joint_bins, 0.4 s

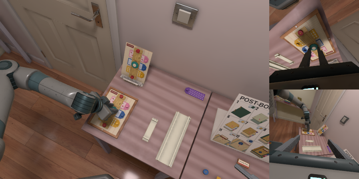R joints 23 49 21 123 -63 90 -41, 459 -292 1117, 25 89 -38, 95 -16 26, 128. L joints 64 51 -82 132 47 -82 66, 536 197 817, 41 -11 -91, 25 97 0, 28. Torso joints 663. Base. Camera 309 -94 1735, 36 26 -89, 59 -81 0

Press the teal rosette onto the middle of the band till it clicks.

128 128 128 128 128 128 128 255 130 128 129 128 130 127 128 56 128 128 128 128
